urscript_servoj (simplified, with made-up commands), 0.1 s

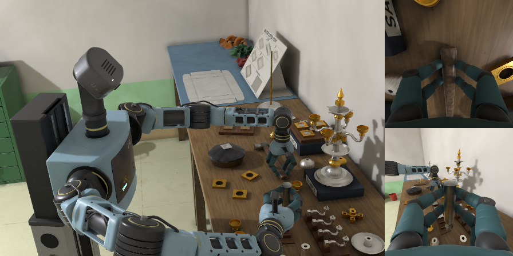R joints 108 46 -129 89 -138 -46 -38, 576 -64 234, 26 97 0, 97 -26 2, 15, tips 18 -14 131, 19 17 130, -19 16 131, -19 -14 130. L joints 68 44 -61 53 68 -91 20, 579 418 20, -1 3 -100, -96 -27 1, 21, tips 18 18 131, 19 -19 131, -19 -17 131, -19 19 130. Torso joints 587. Base. Camera 522 -1107 967, -16 88 -45, 99 14 -6
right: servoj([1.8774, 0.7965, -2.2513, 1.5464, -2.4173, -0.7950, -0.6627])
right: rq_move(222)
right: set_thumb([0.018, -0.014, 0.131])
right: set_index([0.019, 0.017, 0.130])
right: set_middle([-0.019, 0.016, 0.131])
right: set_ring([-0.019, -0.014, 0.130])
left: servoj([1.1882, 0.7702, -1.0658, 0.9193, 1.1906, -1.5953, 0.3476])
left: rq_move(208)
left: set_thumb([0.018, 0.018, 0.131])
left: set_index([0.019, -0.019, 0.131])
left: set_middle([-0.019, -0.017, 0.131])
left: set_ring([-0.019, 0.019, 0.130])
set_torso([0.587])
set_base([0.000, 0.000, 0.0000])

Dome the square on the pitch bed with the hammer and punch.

right: servoj([1.8789, 0.7976, -2.2512, 1.5484, -2.4172, -0.7942, -0.6627])
right: rq_move(255)
right: set_thumb([0.018, 0.014, 0.115])
right: set_index([0.019, -0.025, 0.100])
right: set_middle([-0.018, -0.028, 0.097])
right: set_ring([-0.018, 0.027, 0.099])
left: servoj([1.1880, 0.7720, -1.0662, 0.9239, 1.1891, -1.5961, 0.3527])
left: rq_move(195)
left: set_thumb([0.018, 0.022, 0.130])
left: set_index([0.019, -0.023, 0.130])
left: set_middle([-0.019, -0.022, 0.131])
left: set_ring([-0.019, 0.023, 0.130])
